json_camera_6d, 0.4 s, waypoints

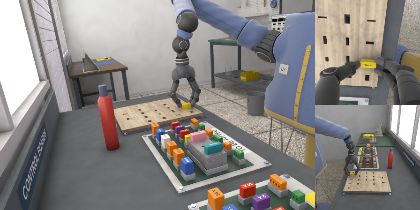R 130 -12 1137, 11 95 30, 95 -19 26, 37, tips 0 -30 177, 15 30 178, -15 30 178. Base. Camera 1330, -11 -95 -30
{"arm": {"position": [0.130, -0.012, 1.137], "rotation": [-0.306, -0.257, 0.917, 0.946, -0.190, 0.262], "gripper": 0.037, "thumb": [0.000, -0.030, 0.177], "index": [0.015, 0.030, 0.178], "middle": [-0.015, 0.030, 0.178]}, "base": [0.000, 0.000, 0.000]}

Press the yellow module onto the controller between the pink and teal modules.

{"arm": {"position": [0.129, -0.023, 1.134], "rotation": [-0.306, -0.257, 0.917, 0.946, -0.191, 0.262], "gripper": 0.020, "thumb": [0.000, -0.003, 0.166], "index": [0.015, 0.008, 0.171], "middle": [-0.015, 0.007, 0.171]}, "base": [0.000, 0.000, 0.000]}
